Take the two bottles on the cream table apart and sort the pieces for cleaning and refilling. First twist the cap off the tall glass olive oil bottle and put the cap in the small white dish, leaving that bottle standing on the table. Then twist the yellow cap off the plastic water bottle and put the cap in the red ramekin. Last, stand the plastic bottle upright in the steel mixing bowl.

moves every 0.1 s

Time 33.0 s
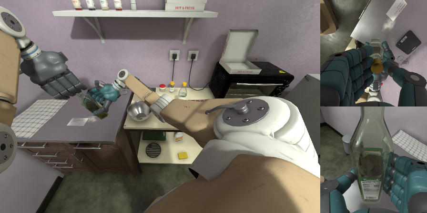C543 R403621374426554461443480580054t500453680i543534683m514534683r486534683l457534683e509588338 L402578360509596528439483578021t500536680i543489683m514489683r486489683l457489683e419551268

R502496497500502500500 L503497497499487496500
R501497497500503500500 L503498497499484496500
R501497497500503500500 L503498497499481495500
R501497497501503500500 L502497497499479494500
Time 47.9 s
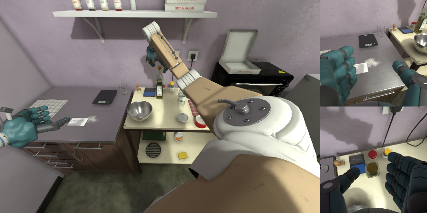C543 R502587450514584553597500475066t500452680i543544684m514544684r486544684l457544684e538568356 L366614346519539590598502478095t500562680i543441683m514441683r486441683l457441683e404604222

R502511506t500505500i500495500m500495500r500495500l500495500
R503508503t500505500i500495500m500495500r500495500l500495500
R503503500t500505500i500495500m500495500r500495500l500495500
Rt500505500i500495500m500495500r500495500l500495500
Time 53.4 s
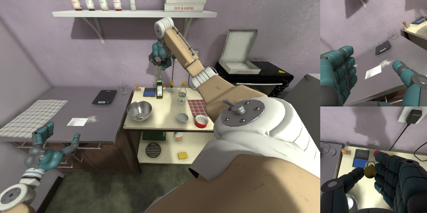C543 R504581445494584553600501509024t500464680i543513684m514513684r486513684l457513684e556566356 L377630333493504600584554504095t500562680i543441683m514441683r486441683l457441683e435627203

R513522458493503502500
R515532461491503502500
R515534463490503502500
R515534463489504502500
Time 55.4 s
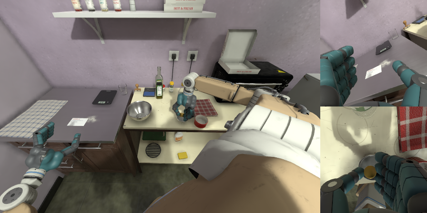C543 R545648387499600500598501481024t500464680i543513684m514513684r486513684l457513684e604574328 L377630333492504600584554504095t500562680i543441683m514441683r486441683l457441683e435627204

hold
R500497498500500500500
hold
Rt500508498i500496498m500496498r500496498l500496498
R500496499t500503500i500499500m500499500r500499500l500499500
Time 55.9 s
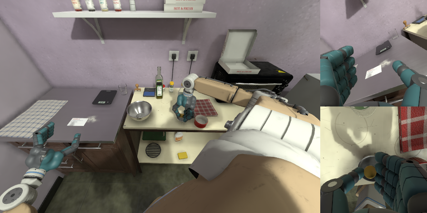C543 R545649386499600500598501481024t500464680i543513684m514513684r486513684l457513684e604575328 L377630333492504600584554504095t500562680i543441683m514441683r486441683l457441683e435627204

R500495499t500499500i500501500m500501500r500501500l500501500
Rt500499500i500502500m500502500r500502500l500502500
R501497498t500498500i500502500m500502500r500502500l500502500
R501497498t500498500i500503500m500503500r500503500l500503500
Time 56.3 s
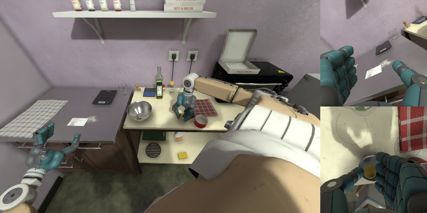C543 R545648387499600500598501481027t500462680i543515684m514515684r486515684l457515684e604574329 L377630333492504600584554504095t500562680i543441683m514441683r486441683l457441683e435627204

R501495498t500494500i500507500m500507500r500507500l500507500
R500488499t500488499i500515499m500516499r500515499l500515499
R500480500t500484500i500519500m500519500r500519500l500519500
R499469502500500499500t500485500i500517500m500517500r500517500l500517500
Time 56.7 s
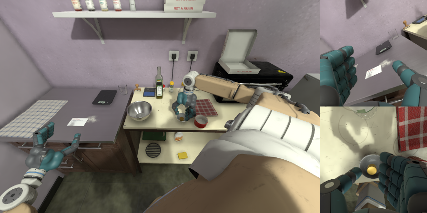C543 R545644387499600500598501481048t500454680i543528684m514528684r486528684l457528684e605570330 L377630333492504600584554504095t500562680i543441683m514441683r486441683l457441683e435627204

R498460506500501499500t500491500i500516500m500516500r500516500l500516500
R497456517502503498500t500496500
R497458527503505497500t500501500
R498461532505506497500t500503500
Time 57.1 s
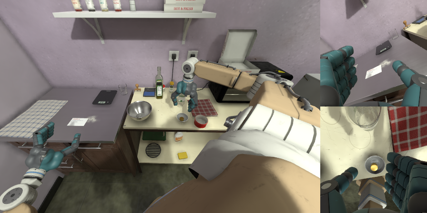C543 R543627395502600502597498477071t500446680i543543684m514543684r486543684l457543684e602561336 L377630333492504600584554505095t500562680i543441683m514441683r486441683l457441683e435627204

R500461534506507497500t500504500
R502459532507507498500t500505500
R503457530507507498500t500505500
R504457528507507497500
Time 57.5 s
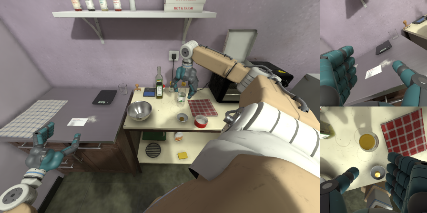C543 R544610410507599511594497467068t500450680i543544684m514544684r486544684l457544684e595558342 L377630333492504600584554504095t500562680i543441683m514441683r486441683l457441683e435627203

R503458527508507498500
R504464527508507499500
R506474525507507499500
R505493516505504499500
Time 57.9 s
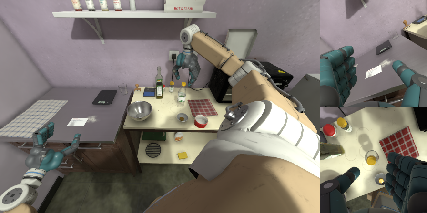C543 R545596422510598519590499457066t500452680i543544684m514544684r486544684l457544684e588556347 L377630333492504600584554504095t500562680i543441683m514441683r486441683l457441683e435627203

R503508507
R502510501
hold
hold
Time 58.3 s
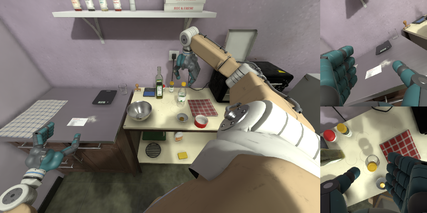C543 R546599425511597521590500456066t500452680i543544684m514544684r486544684l457544684e587558347 L377630333492504600584554504095t500562680i543441683m514441683r486441683l457441683e435627203

hold
R499503498t500503500i500497500m500497500r500497500l500497500
R499509498t500505500i500495500m500495500r500495500l500495500
R500515499i500495500m500495500r500495500l500495500
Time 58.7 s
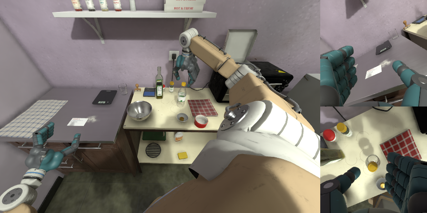C543 R546601425511597521590499456063t500453680i543542684m514542684r486542684l457542684e587559347 L377630333492504600584554504095t500562680i543441683m514441683r486441683l457441683e435627203

R501517501t500505500i500495500m500495500r500495500l500495500
R502516501t500505500i500494500m500494500r500494500l500494500
R502511500t500505500i500494500m500494500r500494500l500494500
R502504498t500505500i500494500m500494500r500494500l500494500
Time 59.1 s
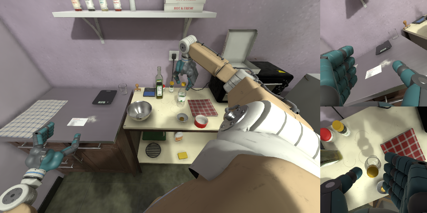C543 R546608426511597521590499456052t500458681i543536684m514536684r486536684l457536684e586563346 L377630333492504600584554504095t500562680i543441683m514441683r486441683l457441683e435627203

Rt500505500i500494500m500494500r500494500l500494500
R502497497t500505500i500494500m500494500r500494500l500494500
R502498497t500506500i500494500m500494500r500494500l500494500
Rt500506500i500494500m500494500r500494500l500494500
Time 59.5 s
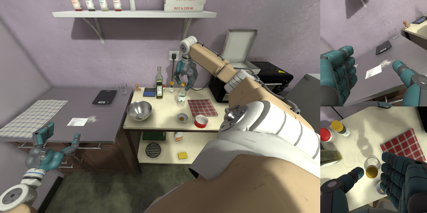C543 R547609426511597521590500456040t500462681i543529684m514529684r486529684l457529684e587563346 L377630333492504600584554504095t500562680i543441683m514441683r486441683l457441683e435627203

Rt500506500i500494500m500494500r500494500l500494500
Rt500506500i500494500m500494500r500494500l500494500
Rt500506500i500494500m500494500r500494500l500494500
Rt500506500i500494500m500494500r500494500l500494500
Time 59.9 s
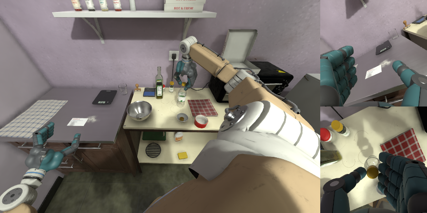C543 R547609426511597521590500456029t500468681i543523684m514523684r486523684l457523684e587563346 L377630333492504600584554504095t500562680i543441683m514441683r486441683l457441683e435627203

Rt500506500i500494500m500494500r500494500l500494500
Rt500501500i500494500m500499500r500499500l500494500
Ri500494499l500494499
Rt500500499i500493499l500493499
hold
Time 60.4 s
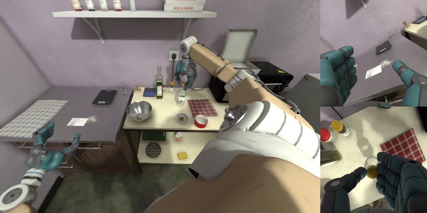C543 R547609426511597521590500456024t500469681i543518684m514518684r486518684l457518684e587563346 L377630333492504600584554504095t500562680i543441683m514441683r486441683l457441683e435627203

hold
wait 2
Rt500501500
Rt500504499i500498499m500498499r500498499l500498499
Rt500514496i500494498m500494498r500494498l500494498
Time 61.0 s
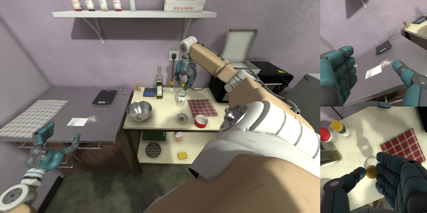C543 R547609426511597521590500456024t500467681i543517684m514517684r486517684l457517684e587563346 L377630333492504600584554504095t500562680i543441683m514441683r486441683l457441683e435627203

Rt500523491i500490496m500490496r500490496l500490496
Rt500527490i500488496m500488496r500488496l500488496
hold
Rt500524491m500488495r500488495
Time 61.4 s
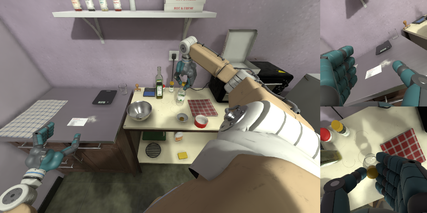C543 R547609426511597521590500456019t500471679i543516684m514516684r486516684l457516684e587563346 L377630333492504600584554504095t500562680i543441683m514441683r486441683l457441683e435627203

hold
R501494498
R501486498
R498476497501500500500
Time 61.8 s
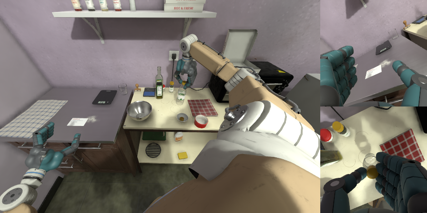C543 R547605426511597521590500456019t500471679i543516684m514516684r486516684l457516684e587562346 L377630333492504600584554504095t500562680i543441683m514441683r486441683l457441683e435627203

R493466496501499501500
R484463493502498502500
R468472489503497503500
R455485486504496505500
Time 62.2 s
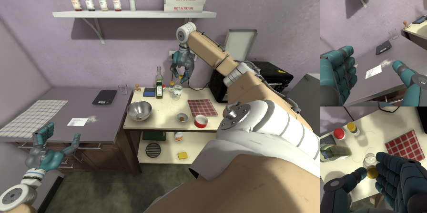C543 R539594424508597524591503459019t500471679i543516684m514516684r486516684l457516684e585558348 L377630333492504600584554505095t500562680i543441683m514441683r486441683l457441683e435627203

R449495487505495506500
R449501488505495507500
R449504489505495507500
R449505492506494508500
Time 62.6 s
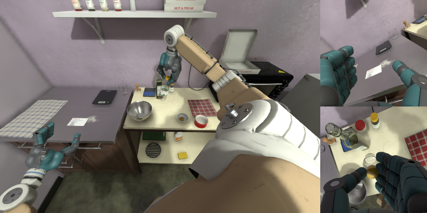C543 R514594419495594533593516467019t500471679i543516684m514516684r486516684l457516684e577566350 L377630333492504600584554504095t500562680i543441683m514441683r486441683l457441683e436627203

R449505497507494509500
R450505503508495509500 L500498498
R450504507509495509500
R450504507509496508500
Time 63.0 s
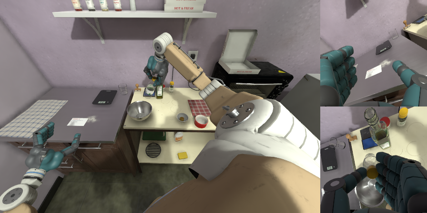C543 R492597422481588543592531477019t500471679i543516684m514516684r486516684l457516684e565577350 L377630333492504600584554505095t500562680i543441683m514441683r486441683l457441683e436627203

R449504503507496508500
R449504496505496507500
R450502490504496506500
R451502484502496505500
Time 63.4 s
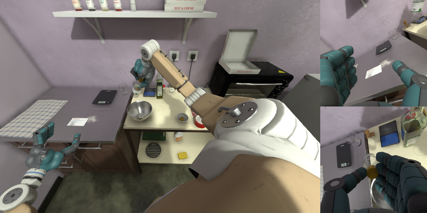C543 R472599421471584547590540484019t500471679i543516684m514516684r486516684l457516684e549586348 L377630333492504600584554505095t500562680i543441683m514441683r486441683l457441683e436627203

R452502479500496504500
R454503474498496504500
R456503471498496504500
R458503468497497503500
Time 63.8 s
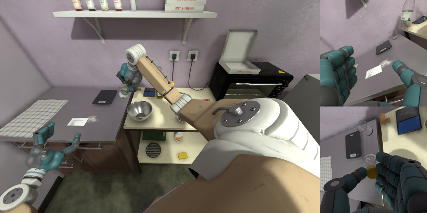C543 R449601410463583542588545489019t500471679i543516684m514516684r486516684l457516684e532592344 L378630333492504600584554505095t500562680i543441683m514441683r486441683l457441683e437627203

R459502466496497503500t500523492m500487495r500487495
R460502464496497503500
R461501463496497503500
R462501462495497503500
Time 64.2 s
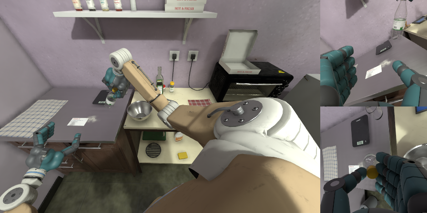C543 R434603396459583537587548489019t500471679i543516684m514516684r486516684l457516684e517596337 L378630333492504600584554505095t500562680i543441683m514441683r486441683l457441683e437627204

R463500462495497503500
R463500461495497502500
R463500460495497502500
R464500460495498502500
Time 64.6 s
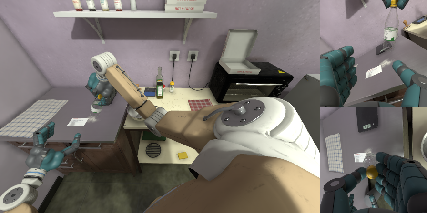C543 R416604378454585528586550489019t500471679i543516684m514516684r486516684l457516684e504598327 L378630333492504600584554505095t500562680i543441683m514441683r486441683l457441683e437627204

R465500461495498503500
R465499461495498503500
R468499464495498502500
R473499468496498502500
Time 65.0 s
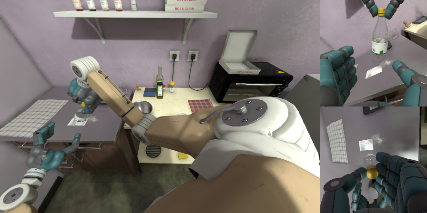C543 R401604362451585520585552487019t500471679i543516684m514516684r486516684l457516684e492597318 L378630333492503600584554505095t500562680i543441683m514441683r486441683l457441683e437627204

R481499477497498502500
R489498485
R496498493
hold
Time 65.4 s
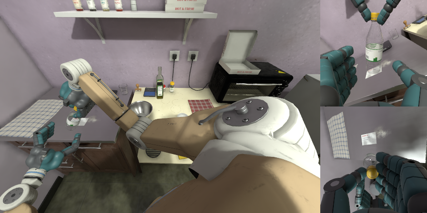C543 R396604357450585518584552487019t500471679i543516684m514516684r486516684l457516684e488597313 L378630333492503600584554505095t500562680i543441683m514441683r486441683l457441683e437627204

hold
hold
hold
hold
R504499501
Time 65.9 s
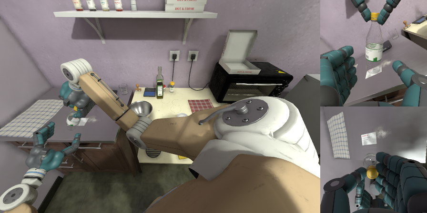C543 R396604357450585518584553488019t500471679i543516684m514516684r486516684l457516684e488597313 L378630333492503600584554505095t500562680i543441683m514441683r486441683l457441683e437627204

hold
hold
hold
L501498507502501501500t500496500i500505500m500505500r500505500l500505500
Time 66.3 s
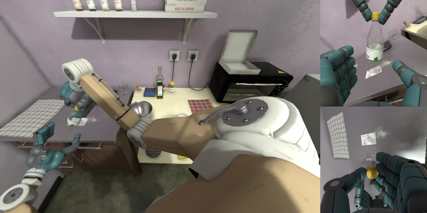C543 R397604357450585518584553488019t500471679i543516684m514516684r486516684l457516684e488597313 L378630334493503600584554505095t500562680i543441683m514441683r486441683l457441683e437627204

L501497516504502503500t500495500
L500496527505503504500t500495500i500505500m500505500r500505500l500505500
L500496534505504504500t500495500i500505500m500505500r500505500l500505500
L500496536504503503500t500495500i500505500m500505500r500505500l500505500
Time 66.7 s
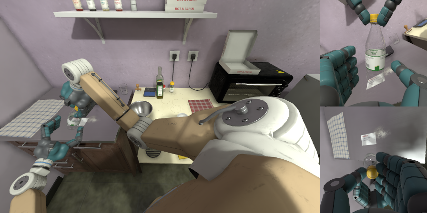C543 R396604357450585518584553488019t500471679i543516684m514516684r486516684l457516684e488597313 L378629346498495600581558505085t500558680i543447683m514447683r486447683l457447683e432623214

L501496533t500495500i500505500m500505500r500505500l500505500
L502496526t500495500i500505500m500505500r500505500l500505500
L502496518t500495500i500505500m500505500r500505500l500505500
L502497508t500495500i500505500m500505500r500505500l500505500
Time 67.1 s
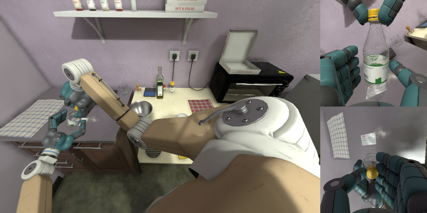C543 R397604357450585518584553487019t500471679i543516684m514516684r486516684l457516684e489597313 L377629357498494600581558505075t500553680i543453684m514453684r486453684l457453684e428617224

Lt500495500i500505500m500505500r500505500l500505500
Lt500495500i500505500m500505500r500505500l500505500
Lt500495500i500505500m500505500r500505500l500505500
Lt500495500i500505500m500505500r500505500l500505500
